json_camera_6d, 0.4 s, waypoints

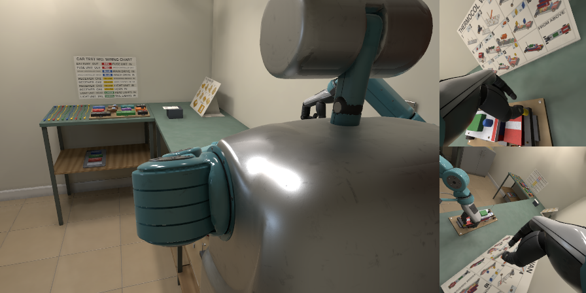R 300 -59 961, -4 94 35, -60 -30 74, 8, tips 16 30 124, 15 63 125, 7 44 75. L 83 178 1059, -4 94 35, -66 24 -71, 11, tips 15 -29 124, 15 -64 125, 7 -44 74. Base. Camera 600, 4 -94 -35
{"right": {"position": [0.300, -0.059, 0.961], "rotation": [-0.801, 0.176, -0.573, -0.597, -0.304, 0.742], "gripper": 0.008, "thumb": [0.016, 0.030, 0.124], "index": [0.015, 0.063, 0.125], "middle": [0.007, 0.044, 0.075]}, "left": {"position": [0.083, 0.178, 1.059], "rotation": [0.750, 0.258, -0.609, -0.660, 0.236, -0.713], "gripper": 0.011, "thumb": [0.015, -0.029, 0.124], "index": [0.015, -0.064, 0.125], "middle": [0.007, -0.044, 0.074]}, "base": [0.000, 0.000, 0.000]}

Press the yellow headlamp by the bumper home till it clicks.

{"right": {"position": [0.300, -0.059, 0.961], "rotation": [-0.801, 0.176, -0.573, -0.597, -0.304, 0.742], "gripper": 0.008, "thumb": [0.016, 0.030, 0.125], "index": [0.016, 0.064, 0.125], "middle": [0.007, 0.044, 0.075]}, "left": {"position": [0.082, 0.183, 1.061], "rotation": [0.750, 0.259, -0.609, -0.660, 0.237, -0.713], "gripper": 0.010, "thumb": [0.015, -0.029, 0.124], "index": [0.015, -0.065, 0.125], "middle": [0.007, -0.044, 0.074]}, "base": [0.000, 0.000, 0.000]}
